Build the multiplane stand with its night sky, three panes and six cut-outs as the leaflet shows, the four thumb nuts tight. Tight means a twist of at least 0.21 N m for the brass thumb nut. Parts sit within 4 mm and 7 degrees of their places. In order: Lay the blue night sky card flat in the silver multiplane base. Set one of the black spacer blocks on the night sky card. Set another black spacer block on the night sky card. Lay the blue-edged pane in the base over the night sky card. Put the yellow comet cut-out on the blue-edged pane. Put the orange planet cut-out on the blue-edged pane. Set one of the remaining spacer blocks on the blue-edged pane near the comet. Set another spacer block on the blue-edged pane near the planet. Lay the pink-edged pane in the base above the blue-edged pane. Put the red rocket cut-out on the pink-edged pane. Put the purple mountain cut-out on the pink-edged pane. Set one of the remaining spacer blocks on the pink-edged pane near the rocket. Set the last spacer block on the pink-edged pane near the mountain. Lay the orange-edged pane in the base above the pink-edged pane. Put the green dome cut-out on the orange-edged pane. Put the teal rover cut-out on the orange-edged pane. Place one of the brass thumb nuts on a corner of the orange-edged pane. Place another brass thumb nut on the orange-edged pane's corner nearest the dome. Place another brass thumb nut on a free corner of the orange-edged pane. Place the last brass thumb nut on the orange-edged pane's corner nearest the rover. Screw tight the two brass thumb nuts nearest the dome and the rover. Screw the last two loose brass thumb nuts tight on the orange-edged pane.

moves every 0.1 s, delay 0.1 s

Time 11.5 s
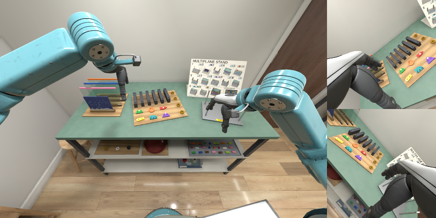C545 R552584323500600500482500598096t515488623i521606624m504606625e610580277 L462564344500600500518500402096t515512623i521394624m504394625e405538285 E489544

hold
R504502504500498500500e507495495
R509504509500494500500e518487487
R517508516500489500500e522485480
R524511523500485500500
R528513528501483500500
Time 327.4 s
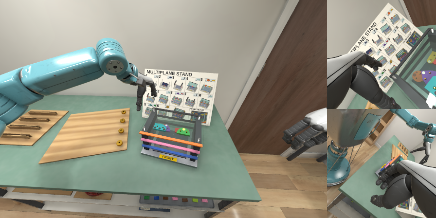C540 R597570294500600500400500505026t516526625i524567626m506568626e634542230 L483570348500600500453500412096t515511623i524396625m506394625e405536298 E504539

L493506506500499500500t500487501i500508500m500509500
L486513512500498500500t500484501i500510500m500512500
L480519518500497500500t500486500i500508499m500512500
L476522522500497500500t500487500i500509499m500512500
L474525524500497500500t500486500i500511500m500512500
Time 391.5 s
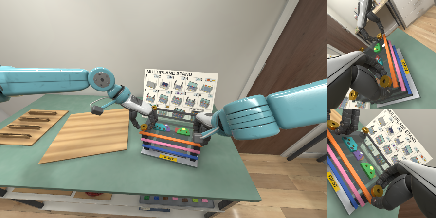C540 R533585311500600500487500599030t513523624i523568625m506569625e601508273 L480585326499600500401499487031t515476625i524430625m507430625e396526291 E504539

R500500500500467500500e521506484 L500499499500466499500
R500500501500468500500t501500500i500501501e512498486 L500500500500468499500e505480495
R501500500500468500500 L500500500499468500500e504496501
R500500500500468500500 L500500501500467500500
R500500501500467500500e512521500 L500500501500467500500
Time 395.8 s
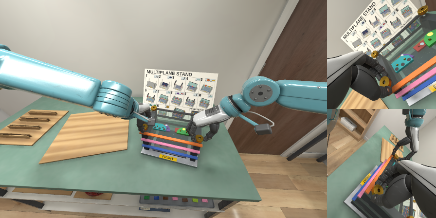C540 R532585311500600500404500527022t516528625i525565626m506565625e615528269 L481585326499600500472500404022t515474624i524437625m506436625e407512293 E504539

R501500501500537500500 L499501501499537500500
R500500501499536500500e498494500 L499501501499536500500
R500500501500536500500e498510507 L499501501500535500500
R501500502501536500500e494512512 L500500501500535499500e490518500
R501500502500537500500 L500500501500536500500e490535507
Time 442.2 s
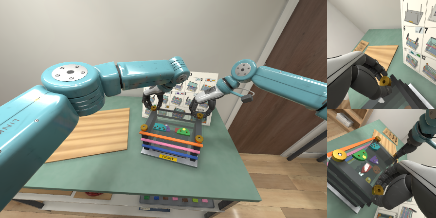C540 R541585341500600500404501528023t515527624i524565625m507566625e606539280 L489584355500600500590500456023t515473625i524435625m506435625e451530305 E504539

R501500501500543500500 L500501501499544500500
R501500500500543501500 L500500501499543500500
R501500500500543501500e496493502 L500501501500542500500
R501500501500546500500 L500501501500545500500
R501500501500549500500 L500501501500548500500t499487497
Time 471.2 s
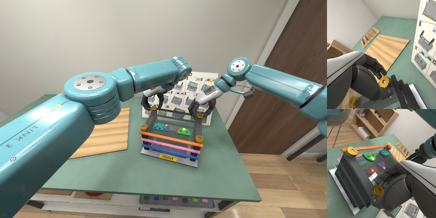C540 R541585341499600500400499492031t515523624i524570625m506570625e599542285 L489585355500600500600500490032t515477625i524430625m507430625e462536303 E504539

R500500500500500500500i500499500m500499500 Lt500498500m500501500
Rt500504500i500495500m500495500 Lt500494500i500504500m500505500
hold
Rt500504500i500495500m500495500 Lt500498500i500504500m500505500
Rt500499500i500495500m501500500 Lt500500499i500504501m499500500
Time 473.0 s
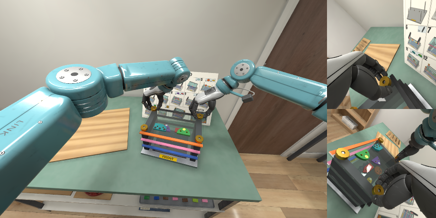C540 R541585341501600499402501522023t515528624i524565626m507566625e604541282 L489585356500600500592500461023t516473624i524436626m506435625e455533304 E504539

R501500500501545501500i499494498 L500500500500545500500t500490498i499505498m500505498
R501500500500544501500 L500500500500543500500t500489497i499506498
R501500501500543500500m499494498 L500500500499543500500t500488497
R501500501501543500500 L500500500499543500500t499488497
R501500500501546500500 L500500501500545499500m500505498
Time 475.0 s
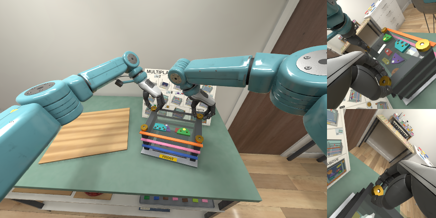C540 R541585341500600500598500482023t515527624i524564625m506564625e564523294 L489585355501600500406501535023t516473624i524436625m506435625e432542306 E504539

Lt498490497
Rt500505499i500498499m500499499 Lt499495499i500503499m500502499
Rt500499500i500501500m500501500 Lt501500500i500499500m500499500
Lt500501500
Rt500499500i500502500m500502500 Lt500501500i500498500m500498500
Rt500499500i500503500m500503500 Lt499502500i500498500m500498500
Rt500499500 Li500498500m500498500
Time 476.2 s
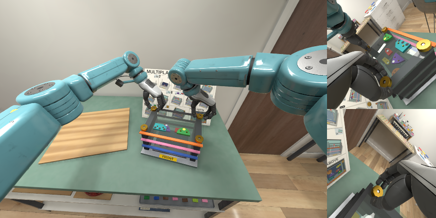C540 R541585341500600500599500484030t515523624i524568625m506568625e564523294 L489585355500600500406500533030t516477624i524432625m506432625e432542306 E504539

R500500500500475500500 L500500500500476500500
R500500500500465500500 L499500500500465500500
R500500500500457500500 L499499500500457500500
R500500500500454500500 L500499500500454500500
R500500500500455500500t500501500i500502500m500502500e532486486 L501499499500455499500t499500500e478481491
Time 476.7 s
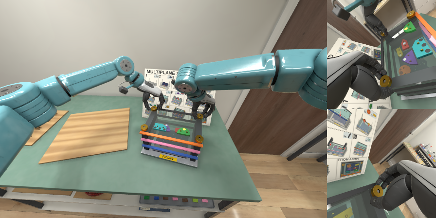C540 R541585341500600500591499542030t515523624i524568625m506568625e574519291 L489585356499600500403499475030t516476624i524430625m506431625e416542303 E504539

R500500500499457500500 L501500499500456499500
R500499500499458500500 L500500499500457499500
R500500500500457501500e538502483 L501500500500456499500m500499500
R500500501500455501500 L501500501500454500500
R500500500500450500500e537508480 L500500501500449500500
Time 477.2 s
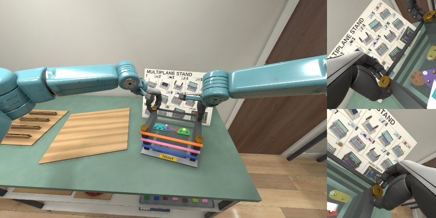C540 R541585341500600500531500595031t515524624i524570625m506570625e592516283 L489586355500600500452500412030t515476624i524430625m506430625e411533301 E504539

R500500500500449500500 L500499501500448499500
R501500500500454501500 L500499501500453500500
R501501500499459501500 L500500501500458500500
R500500501500462500500 L500500500500461500500
R500500501500463500500 L500500499500462500500
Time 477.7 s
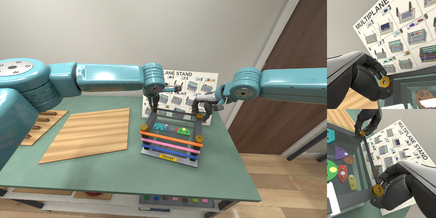C540 R541585341500600500449500586031t515524624i524570625m506570625e608521274 L489585356500600500535500406031t515476624i524430625m506430625e427530305 E504539

R500500501500463500500e504531505 L500500500500463501500
R501501500500460500500e499541510 L500501500500461501500
R501501500500455500500 L500501500500456500500e545504498
R500501500500453500500e477524521 L500501500500454500500
R499500499501460500500 L500499500500461500500
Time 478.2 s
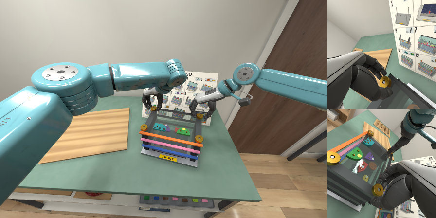C540 R541585341500600499404500528031t515524624i524570625m506570625e607537278 L489585356500600500590500457031t515476624i524430625m506430625e448532305 E504539

R499501499501471500500 L500500499500472500500
R500499500500484500500 L500500500500485500500
L500500500
hold
hold
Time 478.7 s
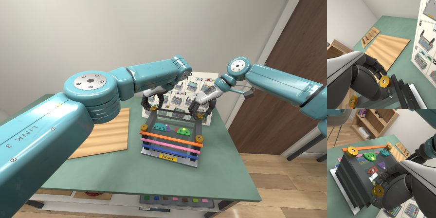C540 R541585341499600499400499491031t515524624i524570625m506570625e599541285 L489585355500600499600500491031t515476624i524430625m506430625e462536303 E504539

Rt500504500i500497500m500497500 Lt500497500i500503500m500503500
Rt500505500i500496500m500495500 Lt500495500i500505500m500505500
Rt500505500i500496500 Lt500495500i500505500m500505500
Rt500499500i500495500m501500500 Lt500501500i500505500m500505500
Rt500503499i499499500m500499499 Lt500498500i500501500m500501500
Rt501508498i499498499m500496498 Lt501493498i499502499m500502499
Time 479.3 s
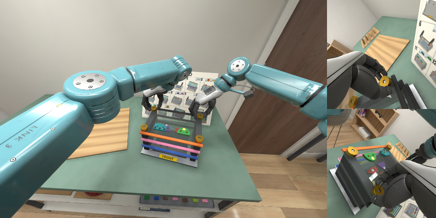C540 R541585341500600500400500492025t515526625i524566626m506567626e599541285 L489585355500600500600500490025t515474625i524434626m506434626e462536303 E504539

Rt501509498i499498499 Lt501487497i499504498m500503498
Lt501486497i499505499m500505498
Ri499496499m500496499 Li499506499
hold
R500500500501502500500 L499500501500502500500
R500500500501509500500i500496499 L499500501500509500500i499506498
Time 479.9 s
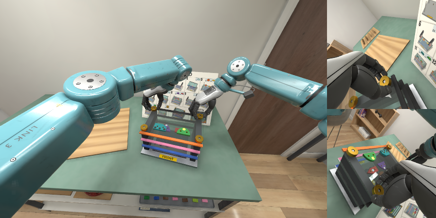C540 R541585341500600500400500492024t515528624i524567625m506567625e599541285 L489585355500600500600500490023t515472624i524434626m506434625e462536303 E504539

R500500501500519500500 L499500501500519500500
R500500501500534499500e522490484 L499500501501533500500e464483506
R500500501500545500500 L499500501500544500500
R500500501500546501500t500509498m500495499 L499500500500546500500
R500500501500543501500t500510498i499495499e512480487 L499500501500543500500
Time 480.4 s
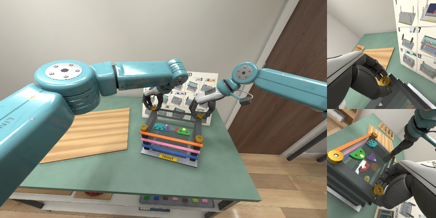C540 R541585341501600500407501538024t515528624i524566625m507567625e608538278 L489585356500600500585500447022t515473625i524435625m506435625e448530305 E504539

R500500501500541500500t500511497m499494498 L500500501500542500500
R501501501500541500500e500488498 L500500501500541500500
R501501501500542500500e495497504 L500500501500542500500
R501500501500546500500 L500500501499546500500
R501500501500550500500 L500501501499550500500
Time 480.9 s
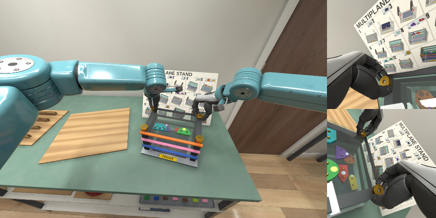C540 R541585341500600500461500592023t515528624i524566625m506567625e610531276 L489585355500600500523500403022t515473625i524435625m506435625e427528304 E504539

R501500502500552500500 L500501501500552499500e465508491
R501500501501551500500 L500500501500551499500
R502500501501548500500e463491520 L500500501500548500500
R502500501500544500500e462489517 L500500501501545499500
R502500500500543500500 L500500501500543499500
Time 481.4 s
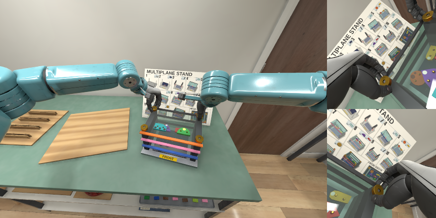C540 R541585341500600500549500587023t515527624i524565625m506566625e594528286 L489585355499600499437499423022t516472625i524435625m506435625e411533301 E504539

R501501500499543500500e463496513 L501500501500543499500
R501501500499544500500e459486509 L501501501500545500500e521523509
R502500500500547499500e458487507 L501501501500548500500t498488496
R502500500500546499500e463500507 L501501500500546500500
R502500500499538500500t502512497m500497499e470502505 L501500500500538499500
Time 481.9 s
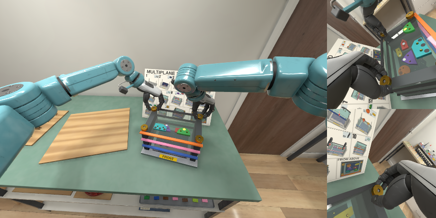C540 R541586341500600500597500523023t514527624i524565625m506565624e573523293 L489586356499600500400499494022t517472625i524434625m506435625e419543304 E504539

R502501500500526501500 L501500500500527500500
R501500500500513500500 L501500500500514500500
hold
hold
Rt502511498i499497499m500498499 Lt498490498i499505499
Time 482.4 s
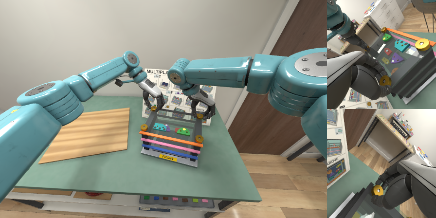C540 R541585341501600500598499482023t514527624i524565625m506565625e564524294 L489585355501600500406500535022t516472624i524434625m506435625e433543306 E504539

Rt501504499i500499500m500499500 Lt499496499i500502499m500502499
Rt500499500i500501500m500501500 Lt500501500i500499500m500499500
Rt500499500i500501500m500501500 L501500500
R501501500t500499500i500502500m500502500 Lt500501500i500498500m500498500
Rt500499500i500503500m500503500 Lt500502500i500497500m500497500
Ri500502500m500502500
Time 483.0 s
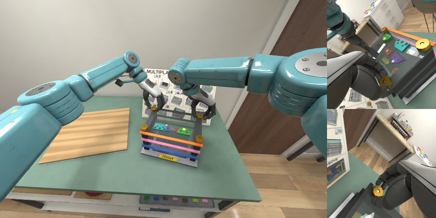C540 R541585341501600500598499482027t514524624i524566625m506566625e564524294 L489585355500600500406500535026t516474624i524433625m506434625e433543306 E504539

Li500499500
hold
R500500500500498500500t501500499 L500500500500498500500
R500500500500494500500 L500500500500494500500m500499500
R500500500500485500500 L500500500500485500500
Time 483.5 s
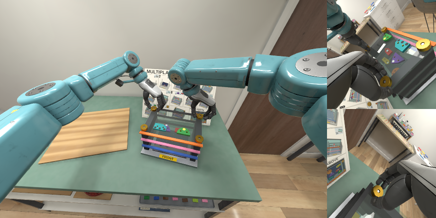C540 R541585341500600500599500483030t514523624i524568625m506568625e564524294 L489585355500600500406500534030t516476624i524431625m506431625e432543306 E504539

R500500500500474500500 L500500500500474500500
R500499500500463501500t500501500e524484492 L499500500500463500500e458497490
R500499500500456501500 L499500500500455500500
R500500500500454500500t500501501i500501500m500501500 L500500499500454499500
R500500500500455500500 L501500499500456499500t499500500
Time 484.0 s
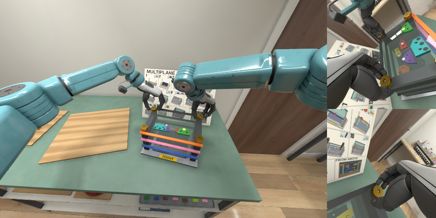C540 R541585341500600500593500537030t515523624i524568625m506568625e575518291 L489585356499600501402499480031t516476624i524431625m506430625e415542303 E504539

R500500500500457500500e535494485 L501499500500457499500e490478494
R500500500500458500500i500501500 L501499500500456499500
R500500499500457500500 L500500499499455499500i500499500
R501501500500454501500e539505480 L500501500499453499500
R501501500499449501500m501501500 L500500501500449500500
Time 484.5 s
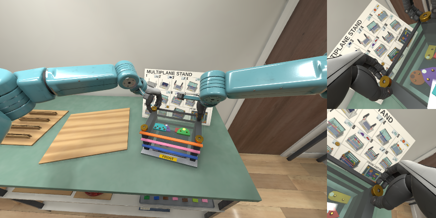C540 R541586341501600500536500593030t515524625i524569625m506569625e594517283 L489586355500600500447500415031t515476624i524431625m506430625e411532301 E504539

R501500500500449500500e531509481 L501499501501448500500
R500500500500455500500e520505486 L501499501501454500500
R500500501499460500500 L500500501500459500500
R500500501500462501500 L499501500499461500500
R500499501500463501500 L500500500500462500500
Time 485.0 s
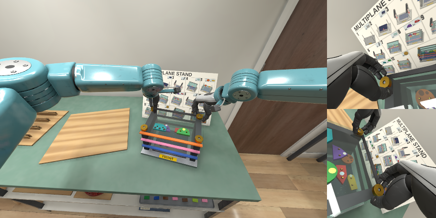C540 R541586341501600499452501588031t515524625i524570625m507570625e607521275 L489586356500600500531500405031t515476624i524430625m506430625e428529305 E504539

R500500501500463500500e504535506 L501500500500463501500
R500500501500460500500e498544511 L500500500500460500500
R501502500500454500500e487541516 L500500500500455500500
R500500499501454500500 L500500499500455500500
R499500499501462500500 L500501499500463500500
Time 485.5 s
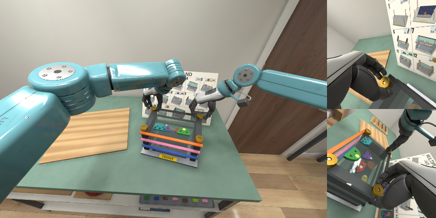C540 R541586341500600499405500532031t515524625i524570625m507570625e607539279 L489585356500600500588500453031t515476624i524430625m506430625e449533305 E504539

R499500500500474500500 L499501500500475500500
R500500500500487500500 L500500501500488501500
L500500500
hold
hold
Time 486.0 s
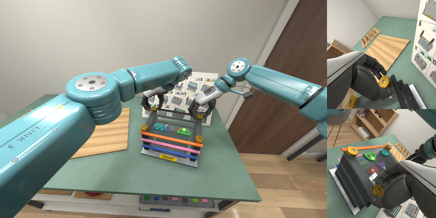C540 R541586341499600500400499492031t515524625i524570625m507570625e599542285 L489586355500600500600500491031t515476624i524430625m506430625e463537302 E504539

Rt500505500i500496500m500496500 Lt500495500i500504500m500504500
Rt500506500 Lm500505500
Ri500496500m500496500 Lt500498500i500504500m500505500
Ri500499500m500499500 Lt500501500i500505500m500502500
Rt502515496i499494499m499494498 Lm500500499
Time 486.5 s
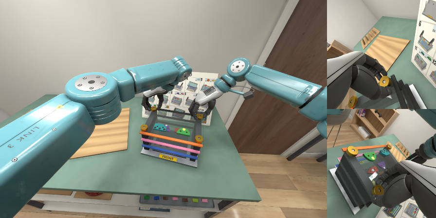C540 R541586341499600500400499492025t515527625i524567625m507567625e599542285 L489586356500600500600500490026t515474625i524433625m506434626e462536303 E504539

Rt503526491i498489497m499489496 Lt500496499i499501500m500502499
Rt504531487i498486495m499486494 Lt502483496i499505498m500507498
Ri498486495 Lt502476493i498509497m500511496
R499500500t503530488i498485495m500485494 Lt502477493i499510497
Lm499511496
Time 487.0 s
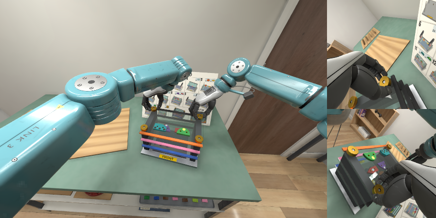C540 R541586341499600500400499492021t515530624i525565625m506566625e599542285 L489586356500600500600500490022t515472624i524436625m507435625e462536303 E504539

hold
Li498510497
R499500500500503499500 L499499500500503500500
R499500500500510499500 L499499500500511500500
R499500500500521500500 L499500500500521499500e473491507
R500500500500533500500e524492483 L500499500500533499500t501475491i498511496m500512495e463482506
R500500500500541500500 L499499500500541500500t501472490i498513496m500513495
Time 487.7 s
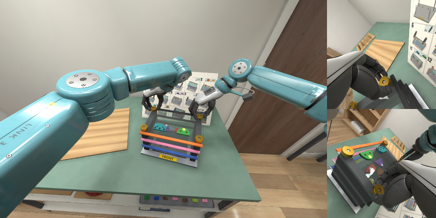C540 R541586341500600500400500508021t515529624i525565625m507566625e602542282 L489586356500600500597500474022t516473624i524436625m506435625e456535304 E504539

R500500500500544500500 L499500500500544500500t502470488i498514495m500515494e458484502
R500500501500544501500 L499500500500543500500
R500500501500543501500 L499500500499542500500
R500500501500542500500e500492499 L499500501499542500500
R500500501500544500500 L499500501500544500500
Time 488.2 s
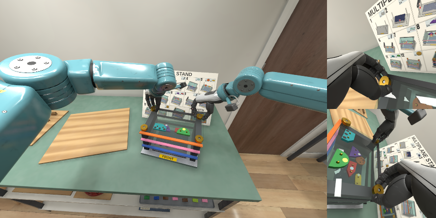C540 R541586341500600500435500576021t515530624i525565625m507566625e611533275 L489586355499600500550500414021t517472624i524436625m506436625e435528305 E504539

R500500501500544500500 L499500501500544499500
R501500502501538500500 L499500501500537499500t500470489
R501500502501530500500 L499500501500529500500
R501500502500517500500 L499500502500516500500
R501500502500506500500
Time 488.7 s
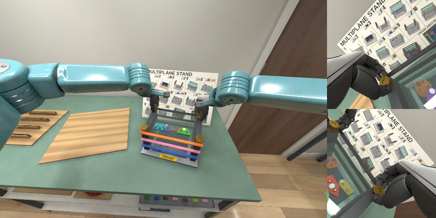C540 R541586341500600500500500600021t515529624i525565625m507566625e605531280 L489585355500600500482500402021t517472624i524436625m506435625e417530302 E504539

L499500502500501500500
hold
Lt499470488
R502500501500503500500 L499500502500502500500
R502500501499517500500 L499500501499515500500
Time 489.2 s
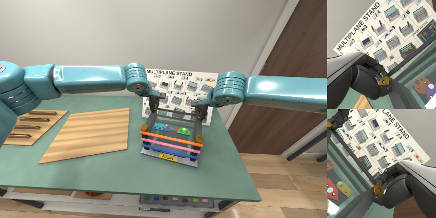C540 R541586341500600501505499600021t514529624i525564625m507566625e604531280 L489585355500600501476501403021t517472624i524436625m506436625e416530302 E504539

R501500502499531500500t505531487 L499500501499530500500
R501500502500539500500e471496517 L499500501500538500500
R502500501500539500500 L499500502500538500500
R503500501500535500500 L500500502500534500500
R503500501500529500500e478500510 L500500502500528499500
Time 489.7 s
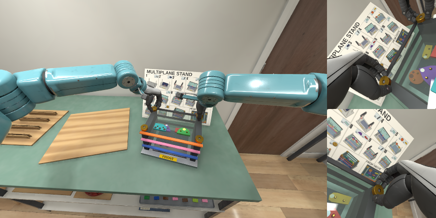C540 R540586341500600500554500584021t513529624i525564625m507566625e593530287 L489586355500600500431500427021t516472624i524436625m506435625e410534301 E504539

R503500500499518500500t509531488 L501500501500516499500t499471488
L501500500500506500500
Rt511532488
hold
hold
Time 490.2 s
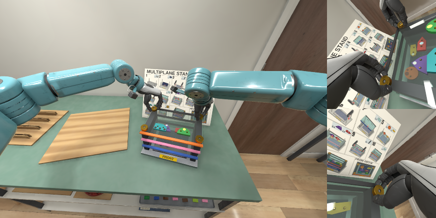C540 R540586341500600500574500567021t513529624i525563625m508567625e587530290 L489586355500600500415500448021t516472624i524436625m506437625e410538301 E504539

Lt497471489m500513494
hold
L502500499
Rt510532487i496487496
hold
hold
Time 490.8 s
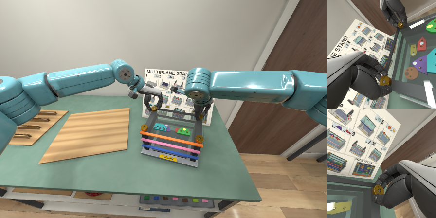C540 R540586341500600500574500567021t514529624i525564625m508567625e587530290 L489586355500600500415500447021t515472624i524436625m506437625e410538301 E504539

R503501499499516500500e487496504 L502500499500517500500
R503501499499530500500e475488506 L502500499500533500500
R502501500500533500500e471483505 L501500500500539500500
R503500499500529500500e474484503 L502500499500539500500
R503500499499518500500 L502500498500535500500
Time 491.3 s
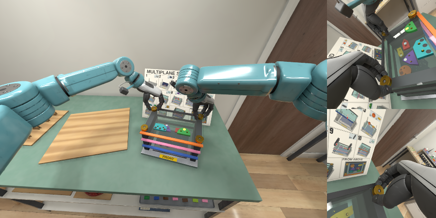C540 R541586341500600501593499536021t513529624i524563625m507566625e578526292 L489586355500600501401500489021t516472624i524436625m506437625e416541303 E504539

Rt512532487 L501500498499529500500
L502500498499518500500
Lt494470488i498515495m500510495
L501500497
Rt514532486m498485493
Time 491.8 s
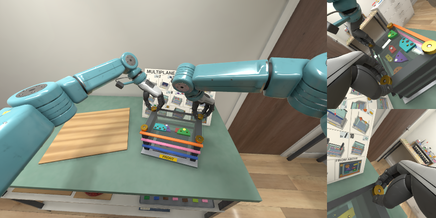C540 R541586341501600501596499527021t512529624i524563625m507566625e574524292 L489586356501600500403501522020t519472624i524435625m506439624e428543306 E504539

Rt511525491i498490496m498488495 Lt494477492i498511496m500507497
Rt504509498i499497499m500496499 Lt497492498i499504499m500503499
Rt499500500i500501500m501501500 Lt500501500i500499500m500499500
Rt500499500m501502500 Lt500501500
Rt500499500i500502500m500503500 Lt499501500i500498500m501498500
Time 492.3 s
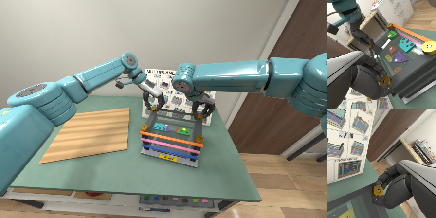C540 R541586341501600501597499526024t511526625i524564625m507566625e574524292 L489586355501600500403501523024t520475625i524435625m505438625e428543306 E504539

Rt500500499i500503500m500503500 Lt499501500i500497500m500498500
Rt501497499i500505500m500504500 Lt500502500i500497500m500496500
Rt502498499i500504500m500502500 Lt500502499
Rt503499500 Lm500498500
Lt499500500m500499500
